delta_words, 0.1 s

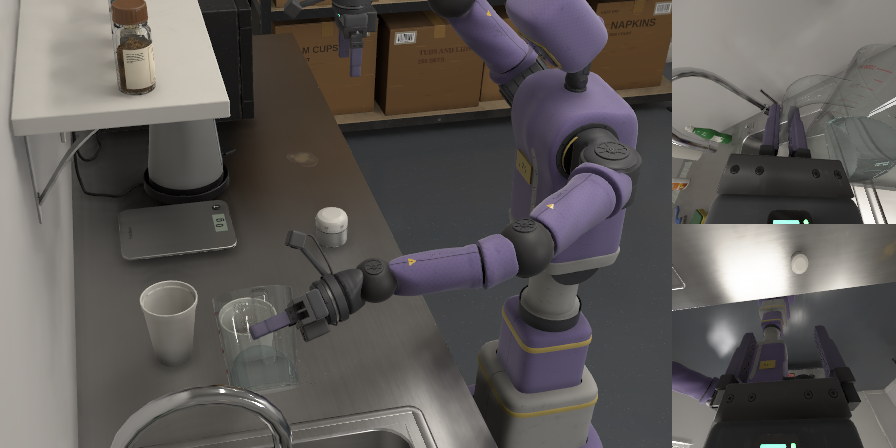R 39 695 1514, 0 100 0, -23 0 97, 68. L -85 871 1014, -90 20 -39, -14 71 69, 10. Camera 1106, 1 56 83, 100 -2 0

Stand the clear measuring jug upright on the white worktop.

R right 0 tipaway 0 L right 0 tipaway 0 close 10
